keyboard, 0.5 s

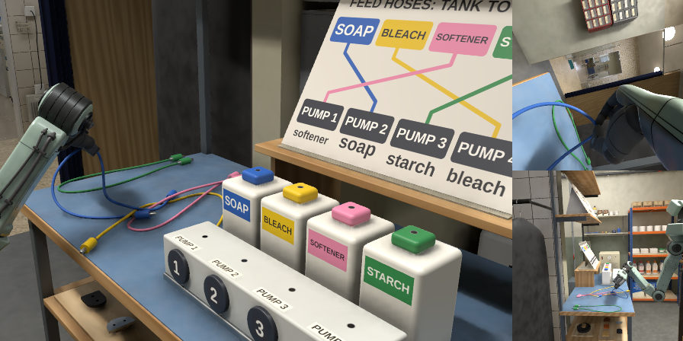R -358 325 1109, 25 70 67, -69 -36 63, 0, tips 22 47 130, 25 65 131, 8 54 75, -14 52 67. Base. Camera 443, 0 32 95, 100 0 0

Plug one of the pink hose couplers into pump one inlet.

> a42 f79 w18 k2 q8 l1 thumb 1 4 -3 index 1 -4 -3
